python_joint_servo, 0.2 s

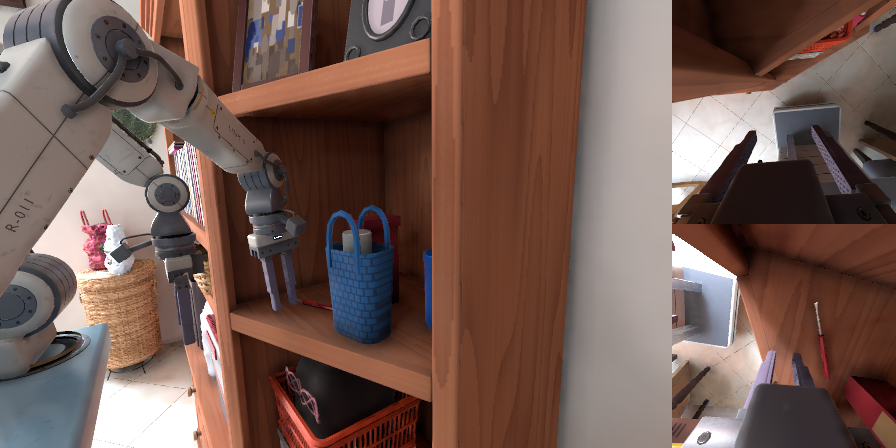R joints -39 28 91 -5 58 -55, 658 100 35, 9 -2 -100, 99 12 9, 24. L joints -5 -8 146 0 41 5, 489 165 6, 0 0 -100, 0 -100 0, 80. Torso joints 649. Camera 453 -460 272, 50 85 -16, 86 -51 -5
right.servo_j([-0.684, 0.489, 1.587, -0.085, 1.004, -0.966])
right.gripper.move(0.024)
left.servo_j([-0.095, -0.137, 2.554, -0.001, 0.723, 0.095])
left.gripper.move(0.080)
torso.move(0.649)

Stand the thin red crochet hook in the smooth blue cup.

right.servo_j([-0.728, 0.599, 1.383, -0.101, 1.061, -1.297])
left.servo_j([-0.094, -0.136, 2.555, 0.000, 0.723, 0.094])
